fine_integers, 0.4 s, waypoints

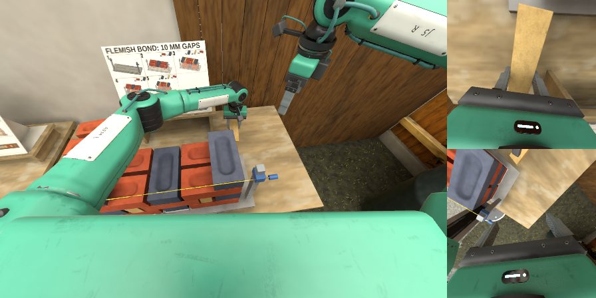R 485 -200 461, 0 1 -100, 81 -58 0, 105. L 676 -64 140, 0 1 -100, 2 100 1, 46. Base. Head -1 56. Camera 129 -3 736, 56 -1 -83, -1 -100 0
48466,-19983,46098,-27883,-14368,-85,10546,67554,-6399,13959,-282,-31400,-149,4608,0,0,0,-141,9758

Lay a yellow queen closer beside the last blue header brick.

48383,-20003,46137,-27887,-14366,-95,10546,66812,-2970,29212,188,-31369,-127,3608,9,-4,0,-141,9753
